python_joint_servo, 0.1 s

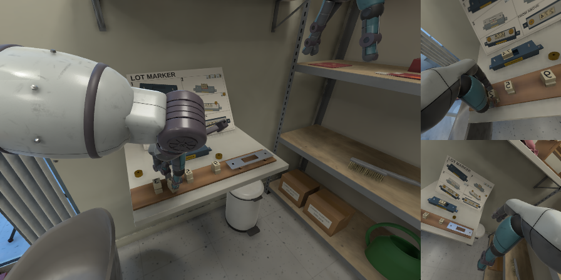R joints 149 75 -65 113 -89 101 -142, 593 -407 371, 0 0 -100, 100 0 0, 119, tips 21 -14 152, 30 130 154, 6 130 155. L joints 146 23 -105 119 70 -94 121, 661 -33 46, 0 1 -100, -91 -42 0, 7, tips 22 -38 153, 24 -77 155, 9 -54 85. Torso joints 275. Camera 265 -27 398, 82 -26 -51, -30 -96 0
right.servo_j([2.592, 1.308, -1.133, 1.981, -1.560, 1.768, -2.482])
right.gripper.move(0.119)
right.move_thumb(0.021, -0.014, 0.152)
right.move_index(0.030, 0.130, 0.154)
right.move_middle(0.006, 0.130, 0.155)
left.servo_j([2.544, 0.400, -1.834, 2.085, 1.223, -1.640, 2.105])
left.gripper.move(0.007)
left.move_thumb(0.022, -0.038, 0.153)
left.move_index(0.024, -0.077, 0.155)
left.move_middle(0.009, -0.054, 0.085)
torso.move(0.275)

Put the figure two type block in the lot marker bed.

left.gripper.move(0.000)
left.move_thumb(0.023, -0.049, 0.150)
left.move_index(0.025, -0.067, 0.152)
left.move_middle(0.009, -0.054, 0.082)
